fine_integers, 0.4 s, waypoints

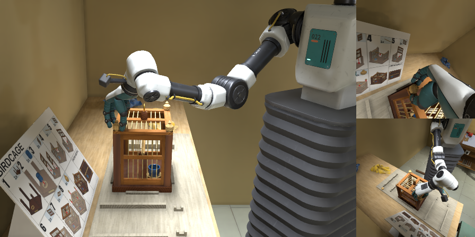R 599 -290 242, 0 -1 -100, 12 -99 1, 30, tips 10 24 124, 26 68 126, 4 70 125, -9 41 57, -22 41 52. Base. Camera 999 589 621, -55 -76 -34, -82 56 5
59948,-28951,24165,31289,1896,2,2960,990,2442,12405,2565,6795,12561,448,7007,12511,-938,4110,5740,-2199,4107,5225,0,0,0

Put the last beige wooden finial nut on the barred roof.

59534,-30146,28113,31550,1828,-104,3754,1458,1940,12404,2405,7341,12550,635,7243,12508,-1036,4055,6271,-2149,3964,5717,4,-4,3
